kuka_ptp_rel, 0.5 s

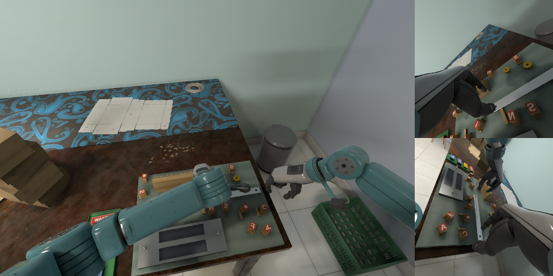R joints 3 52 -13 113 70 -62 -34, 381 -281 872, -1 0 -100, 58 82 -1, 21, tips 15 22 124, 15 72 126, 6 43 75. L joints 46 -2 -75 84 2 -92 81, 446 -62 855, 1 1 -100, -99 -14 -1, 20, tips 15 -22 124, 15 -71 125, 6 -43 74. Torso joints 362. Base. Camera 129 -14 1420, 69 -12 -72, -18 -98 0

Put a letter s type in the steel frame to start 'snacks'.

R: PTP_REL {A1 6.78, A2 -4.11, A3 -6.41, A4 -9.77, A5 4.52, A6 -3.25, A7 -16.02}
R: GRIP(20.4)
L: PTP_REL {A1 3.25, A2 -4.57, A3 -13.49, A4 -7.98, A5 5.43, A6 12.81, A7 1.63}
L: GRIP(20.5)
